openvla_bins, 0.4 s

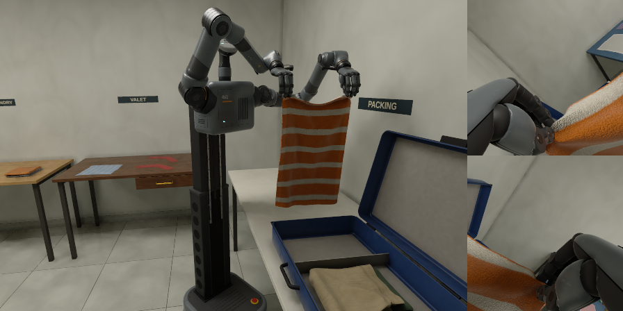R 229 -263 1145, 5 100 -2, 17 -3 -99, 0, tips 16 43 121, 24 57 125, 6 58 126, -13 50 121. L 508 -274 1183, 5 100 1, -6 -1 100, 0, tips 19 -46 121, 25 -60 125, 6 -58 126, -13 -51 121. Base. Camera 723, -2 -97 -25

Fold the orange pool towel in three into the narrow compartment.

129 128 127 128 128 128 0 128 128 128 128 128 128 128 128 128 128 128 128 129 128 127 128 128 128 0 128 128 128 128 128 128 128 128 128 128 128 128 155 128 128
